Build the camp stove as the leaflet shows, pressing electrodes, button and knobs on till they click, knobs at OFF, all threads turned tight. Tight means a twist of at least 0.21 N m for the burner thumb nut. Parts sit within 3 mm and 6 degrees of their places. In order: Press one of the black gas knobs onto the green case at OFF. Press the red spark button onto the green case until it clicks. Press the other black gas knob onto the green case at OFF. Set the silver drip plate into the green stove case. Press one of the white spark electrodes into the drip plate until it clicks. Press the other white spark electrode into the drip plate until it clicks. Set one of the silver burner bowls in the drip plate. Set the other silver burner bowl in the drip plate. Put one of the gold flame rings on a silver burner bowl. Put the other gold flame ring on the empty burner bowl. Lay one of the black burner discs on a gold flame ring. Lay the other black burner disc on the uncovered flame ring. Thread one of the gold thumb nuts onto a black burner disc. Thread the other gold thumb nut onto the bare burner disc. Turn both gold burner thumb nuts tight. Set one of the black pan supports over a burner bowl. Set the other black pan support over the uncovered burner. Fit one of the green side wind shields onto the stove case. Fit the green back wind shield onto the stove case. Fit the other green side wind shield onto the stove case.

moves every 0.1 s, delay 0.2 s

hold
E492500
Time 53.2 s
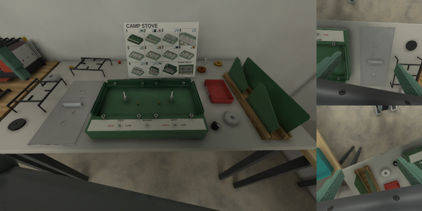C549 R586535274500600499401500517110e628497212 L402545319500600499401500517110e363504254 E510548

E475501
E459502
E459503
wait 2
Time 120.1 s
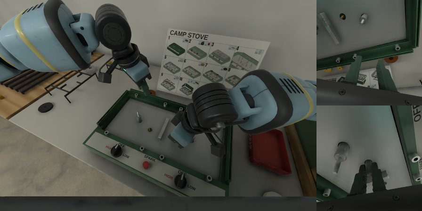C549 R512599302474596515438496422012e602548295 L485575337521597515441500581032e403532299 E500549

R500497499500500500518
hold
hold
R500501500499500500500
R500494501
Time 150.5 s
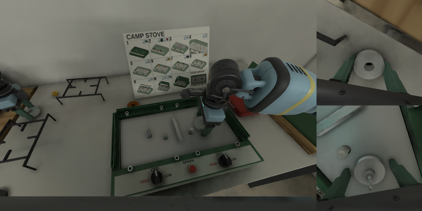C549 R539600316500600500505500600080e611551289 L351613340500600500455500589055e363549264 E500549

R504458515500498500500 L524461494e495487491
R506463526500486500500 L536464491e494489489
R509476534499472499500e492487506 L544471488e495492491
R511486541499463499500 L548478488e497495493
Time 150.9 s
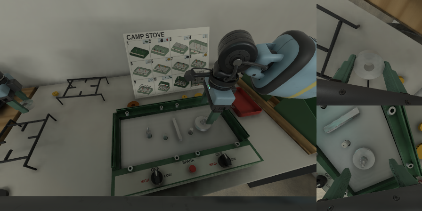C549 R541584321500600501501499600080e610544291 L358598338500600501454499589055e361544261 E500549

R512493544499460499500 L548483489499500499500e500495499
R512501545499459499500 L549489488
R512504546500460499500 L548491489
R513508545500460499500 L548493488
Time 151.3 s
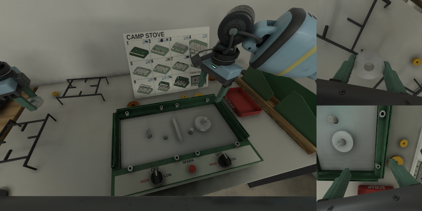C549 R545579339500600499449501586080e606539294 L379589333500600500454500589055e359541258 E500549

R512514544500462500500 L553493487
R511520542500465500500 L559492485e508495515
R508524530501478499500 L561492485e510493518
R505525517501492499500 L561491485e514492523
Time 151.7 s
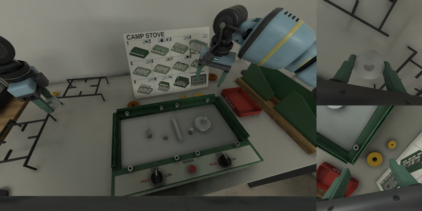C549 R550584358500600499410500544080e598540298 L401586328500600500454499589055e361541261 E500549

R502517507 L562491484
R501507502 L561491485499500499500
L561491485
L561492485
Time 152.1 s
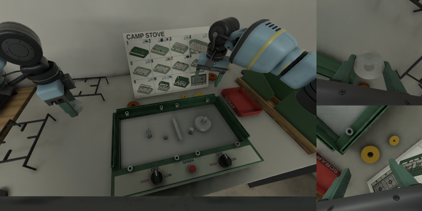C549 R552592365500600500405500532080e593543300 L428582321499600500454499589055e367537271 E500549

L561492485e535489533
L561491485e539487532
L561491484e544488531
L561493485499500499500e549490529
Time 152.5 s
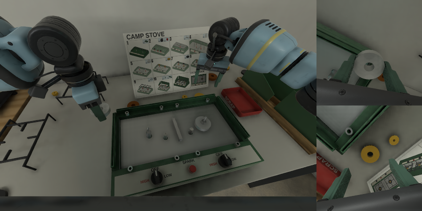C549 R552592365500600500405500532080e593543300 L454578314500600500454500589055e380534285 E500549

L560499485e551494526
L556507486e551499522
L538516490e535505514
L520520496
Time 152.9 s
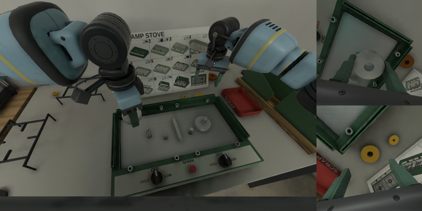C549 R552591365500600500405500532080e593543300 L481577308500600500454500589055e401529298 E500549

L506515499
hold
hold
L500500499
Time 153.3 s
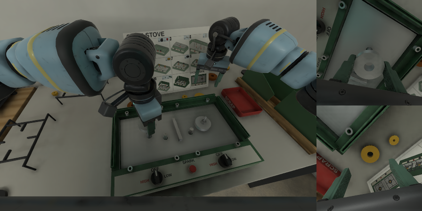C549 R552591365500600500405500532080e593543300 L489583306500600500454500589055e411532302 E500549

hold
hold
R500510501 L500508501
R500521501 L500516501
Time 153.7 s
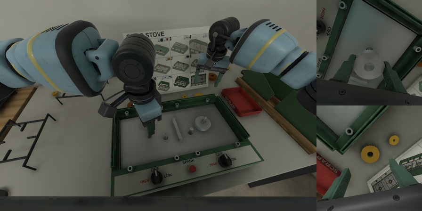C549 R552591365500600500405500532080e593543300 L489583306500600500454500589055e411532302 E500549

R499533502500499501500 L500522501
R499539503 L500524501
R500537502 L500526500
R500531501 L500524500
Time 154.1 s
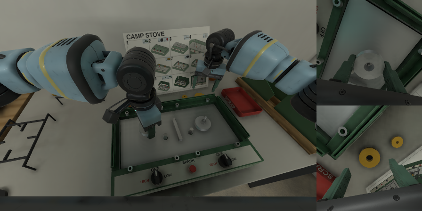C549 R552602365500600500405500531080e593547300 L489591306500600500454500589055e411536302 E500549

R500523500 L500519500
R500516500 L500513500
R500508500 L500506500
hold
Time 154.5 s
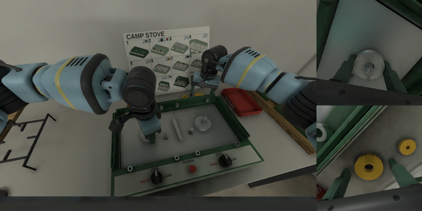C549 R552614366500600500405500531080e592554300 L489600306500600500454500589055e411542303 E500549

hold
hold
R500500500500500500460 L500502500499500500527
R500500500500500500460
R500500500500500500460
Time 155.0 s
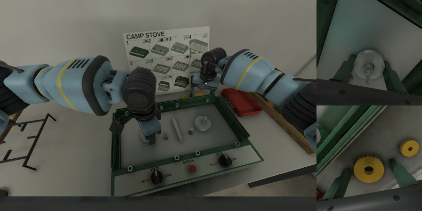C549 R552616366500600500405500531080e591555300 L489601306500600500454500589055e411543303 E500549

R500499500500500500460
R500499500500500500490
R499499500500500500490
R499493500500500500490 L500493500e501492500
R500481500 L500481500
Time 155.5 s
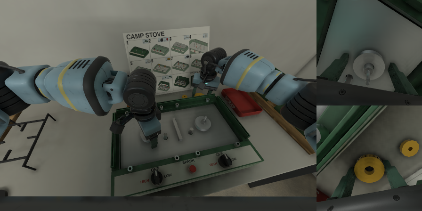C549 R552616365500600500405500531057e592555300 L489601306500600499454501589082e411543303 E500549

R500468498 L494471501
R499458496 L483466504
R498454493 L470469509501503500500
R497454489 L457477513501507500500
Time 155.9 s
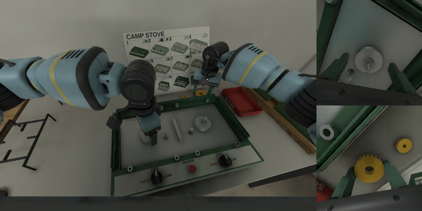C549 R552608365499600500405499531057e592551300 L488594306500600499454501589082e410538302 E500549

R495456481500504500500 L447485516500509501500e455496478
R493458473500512500500 L444492517500509501500e456499475
R491463463500520500500 L443496517500509500500e458500472
R488473453500527500500e519484489 L442497518500508500500
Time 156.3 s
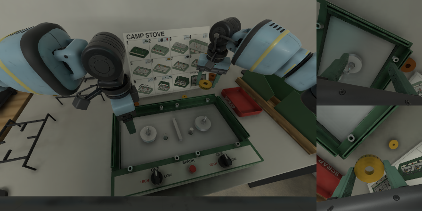C549 R551588360500600500406499533057e596543299 L470584311500600500462500592082e395534295 E500549

R487483446500530500500e522483486 L442497518501508501500
R486494442499530501500e520490487 L443498517501508501500
R486504442499528501500e517499489 L443498517500508501500
R486512445500527501500e513502491 L442496519500508501500
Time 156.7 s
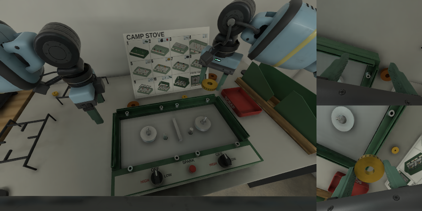C549 R546576341501600501424500565057e605536294 L445582319500600500474500597082e377535283 E500549

R489519457499521501500 L442497518501508500500
R494523475 L442498517501508500500
R497519490 L443498518500508501500
R499509498 L443497519500508501500
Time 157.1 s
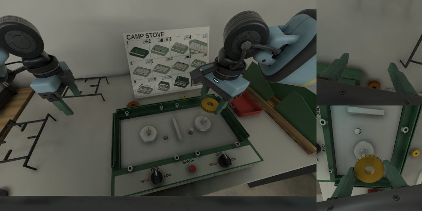C549 R541580319500600501453500588057e611536290 L420581327500600500486500599082e367537271 E500549

R500502500500501500500 L442497518501508501500
L442498517501508501500e496498493
L442498517500509501500e499497498
L442498519501509501500e502498504
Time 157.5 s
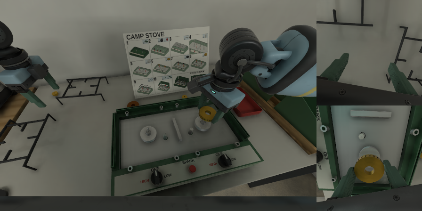C549 R540585316500600499455500589057e611539290 L395580334500600499498501600082e363538265 E500549

L445504518501509501500e504500508
L448511517501508501500e506501511
L459519513500506501500e507504511
L477522508
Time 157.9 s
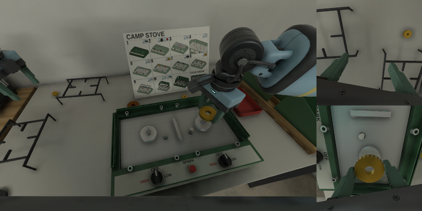C549 R540584316500600500455500589057e611539290 L370579342500600500511500599082e364537266 E500549

L492517505
L499510502
hold
hold
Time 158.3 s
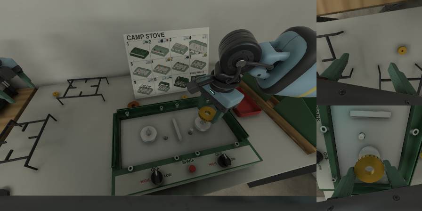C549 R540585316500600499455500589057e611539290 L358588345500600499516501599082e366540269 E500549

L500500500
R500504500
R500512500
R500519500
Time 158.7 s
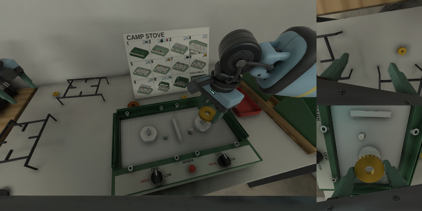C549 R540585316500600500455500589057e611539290 L358589346499600499516501599082e366541269 E500549

R500524500
R500523500
R500518500
R500509500
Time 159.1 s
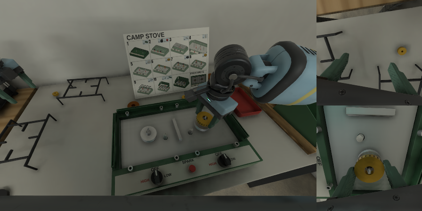C549 R540594316500600499455501589057e611543290 L358589346499600499516501599082e366541269 E500549

R500504500
hold
hold
R500501500500499500523
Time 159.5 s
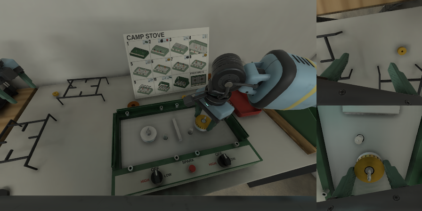C549 R540598316500600500455500589057e611546290 L358589346499600500516501599082e366541269 E500549

hold
hold
hold
R500493500
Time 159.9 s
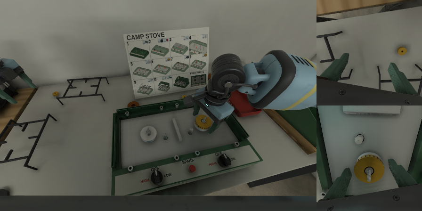C549 R540598316500600499454501589080e611546290 L358589346499600499516501599082e366541269 E500549

R501482500
R507472501
R517467503
R531467506501500499500
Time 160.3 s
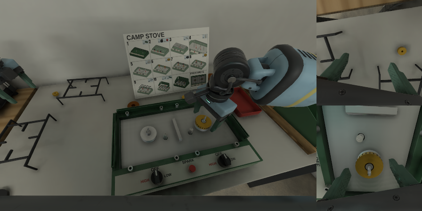C549 R540593316500600500454500589080e611544290 L358589346499600499516501599082e366541269 E500549

R544473509503498496500
R553480511503497495500
R556486512503497495500
R557488512503497495500
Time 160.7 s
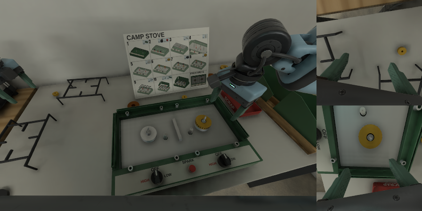C549 R555580320503600503453499588080e619538284 L358589346499600499516501599082e366541269 E500549

R558489512503497495500e521496473
R558490512503498495500e520496473 Le500500500
R558490511503498495500e516499475
R558489512503497495500e514499476
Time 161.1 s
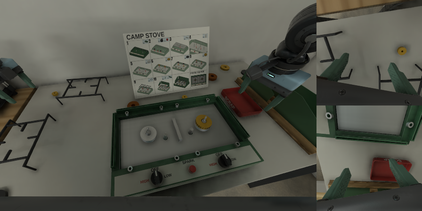C549 R581574324510599508449499586080e629535271 L358588345499600499516501599082e366540269 E500549

R559492512502497495500e511501480
R558490512503498495500e508500484
R557491512503498495500e507500486
R557490512503497495500
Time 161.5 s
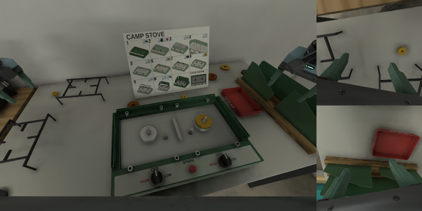C549 R606570330516598512445499584080e635536261 L358588345499600499516501599082e366540269 E500549

R555490511502497495500
R548491510502498495500
R535494508502499496500
R520496505501499498500
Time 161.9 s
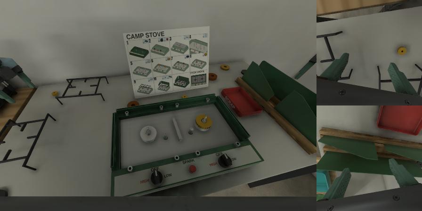C549 R631566335522596516442500581080e638536255 L358588345499600499516501599082e366540269 E500549

hold
hold
hold
hold
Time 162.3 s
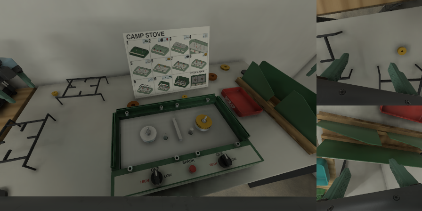C549 R639564336525595518441500581080e638536255 L358588345499600499516501599082e366540269 E500549

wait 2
B500498502
B500494507
R501501500 B500490512
B500486516
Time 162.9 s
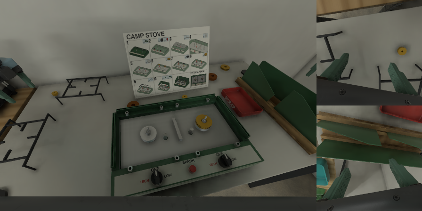C549 R638564336525595518441500581080e638536255 L358588345499600499516501599082e366540269 E500549

B500482520
B500478525
B500476528
B500473532
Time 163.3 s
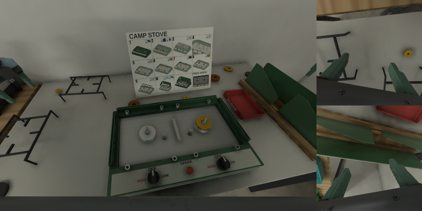C549 R638564336525595518441500581080e638536255 L358588345499600499516501599082e366540269 E500549

B501470535
B501467538
B501465540
B501464542
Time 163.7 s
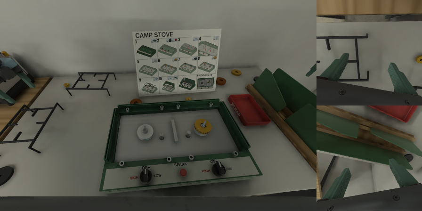C549 R638564336525595518441500581080e638536255 L358588345499600500516501599082e366540269 E500549

B501463544
B500463544
B501462544
B501462543
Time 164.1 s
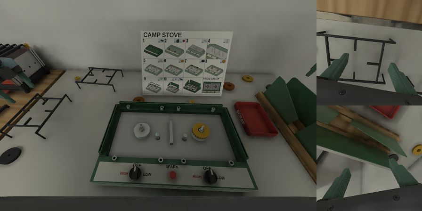C549 R638565336525595518441500581080e638536255 L358588345499600500516501599082e365540269 E500549

B501463543
R500500501 B501464542
B501466540
B500467539
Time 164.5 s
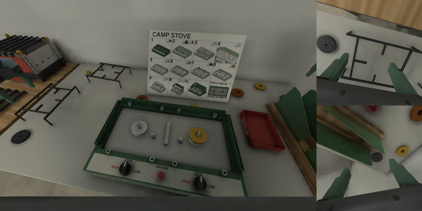C549 R638565336525595518441500581080e638536255 L358588345499600500516501599082e365540269 E500549

B500469536
B500472532
B501475528
B500479525
